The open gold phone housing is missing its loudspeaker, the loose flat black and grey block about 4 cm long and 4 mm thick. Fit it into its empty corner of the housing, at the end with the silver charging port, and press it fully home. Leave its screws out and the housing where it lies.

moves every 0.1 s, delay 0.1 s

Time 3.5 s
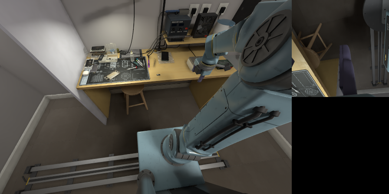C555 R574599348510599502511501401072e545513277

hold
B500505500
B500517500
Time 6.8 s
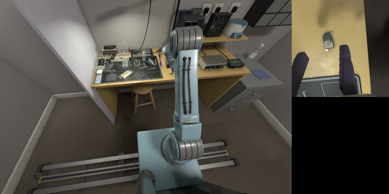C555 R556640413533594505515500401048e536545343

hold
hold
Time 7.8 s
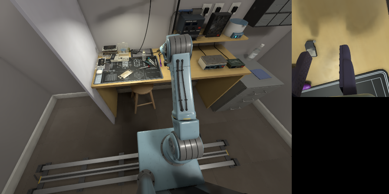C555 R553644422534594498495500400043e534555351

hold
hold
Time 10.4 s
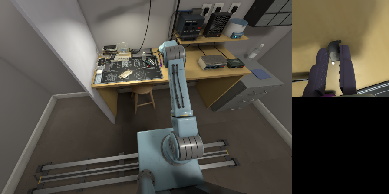C555 R554650433534594495486500401017e534571361

R498489500
R497486499
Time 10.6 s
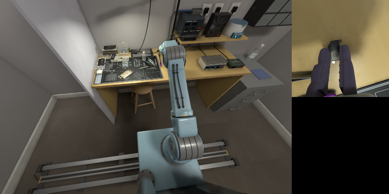C555 R554649433534594495486500401014e534571360

R496488499
R497493499
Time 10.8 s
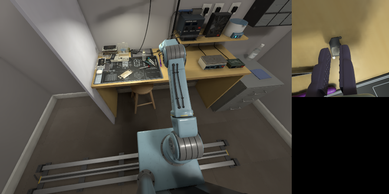C555 R553646433534594495486500401014e534569359

hold
hold
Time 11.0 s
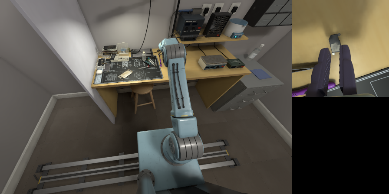C555 R552644433534594495486500401014e534568359

R502503500500500500513
R504506500
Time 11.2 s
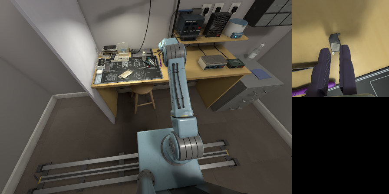C555 R552644433534594495486500401014e533568359

R504509500
R502510500
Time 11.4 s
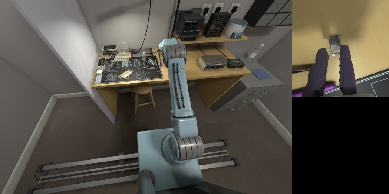C555 R553645433534594495486500401023e534569359

R501510499
R501508499
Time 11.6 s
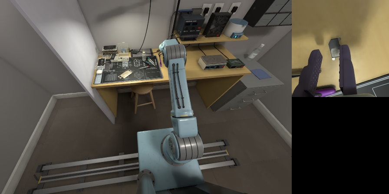C555 R554648433534594495486500401027e534569360

R500506500
R500504500
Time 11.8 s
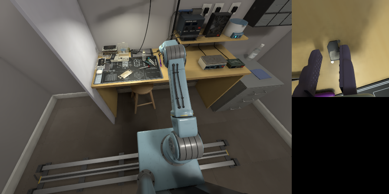C555 R554649433534594495486500401027e534570360

R500502500
hold
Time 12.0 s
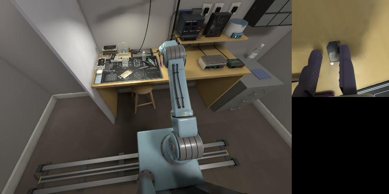C555 R554650433534594495486500401027e534571360

hold
R500500501
R500500502500500500488
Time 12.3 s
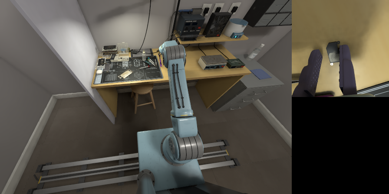C555 R554651433534594495486500401027e534571360

hold
hold
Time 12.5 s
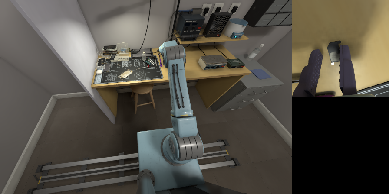C555 R554651433534594495486500401024e534571361

hold
R500500500500500500497
